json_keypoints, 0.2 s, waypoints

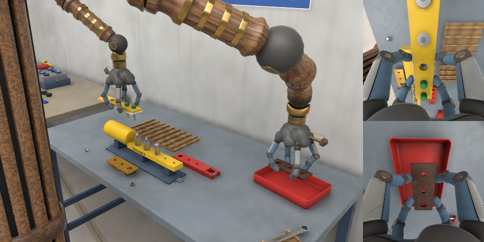R 725 -430 89, 0 0 -100, -64 77 -1, 81, tips 0 -51 178, 50 1 178, 1 49 178, -49 -2 178. L 522 321 195, 0 0 -100, 71 70 0, 80, tips 0 50 178, 50 -1 178, 1 -49 178, -49 2 178. Base. Camera -339 -927 735, 65 65 -38, 71 -71 0
{"right": {"points": [724.9, -429.3, 209.3, 757.7, -468.4, 89.6, 693.1, -391.1, 89.1], "thumb": [0.0, -50.8, 177.8], "index": [49.9, 0.8, 177.8], "middle": [1.3, 49.4, 177.9], "ring": [-49.4, -1.5, 177.7]}, "left": {"points": [522.5, 320.7, 314.7, 557.6, 356.1, 194.7, 486.6, 285.8, 194.8], "thumb": [0.0, 50.4, 178.5], "index": [49.7, -1.0, 178.4], "middle": [1.3, -49.0, 178.1], "ring": [-49.1, 1.7, 178.2]}, "base": [0.0, 0.0, 0.000]}

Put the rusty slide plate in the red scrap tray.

{"right": {"points": [724.0, -429.0, 210.0, 751.8, -462.2, 90.3, 697.2, -396.8, 89.8], "thumb": [0.0, -41.7, 174.9], "index": [36.9, -9.9, 173.7], "middle": [-9.3, 36.3, 173.8], "ring": [-36.3, 8.3, 173.7]}, "left": {"points": [522.1, 320.1, 318.8, 551.8, 350.9, 199.0, 491.7, 291.4, 198.6], "thumb": [0.0, 36.8, 174.2], "index": [31.0, 10.5, 171.2], "middle": [-10.5, -31.9, 172.1], "ring": [-32.1, -10.2, 172.2]}, "base": [0.1, 0.0, 0.000]}
